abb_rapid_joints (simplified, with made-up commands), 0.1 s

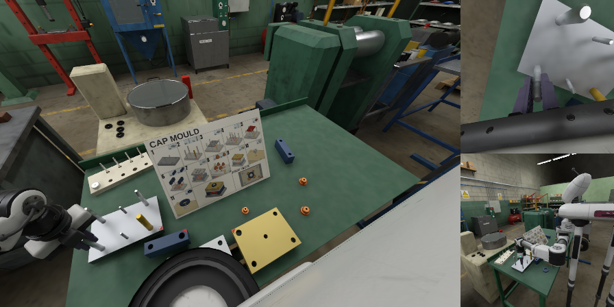R joints -104 98 91 124 -96 -85 -56, 538 269 93, 0 0 -100, 60 -80 0, 13. Torso joints 675. Base. Head -26 47. Camera 241 -35 607, 62 -30 -73, -43 -90 0
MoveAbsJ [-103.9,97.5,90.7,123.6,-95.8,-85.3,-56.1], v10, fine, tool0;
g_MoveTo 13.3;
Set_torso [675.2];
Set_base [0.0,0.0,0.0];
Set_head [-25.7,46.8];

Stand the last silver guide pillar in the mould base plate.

MoveAbsJ [-103.9,97.5,90.9,123.7,-95.6,-85.2,-56.2], v20, fine, tool0;
g_MoveTo 26.3;
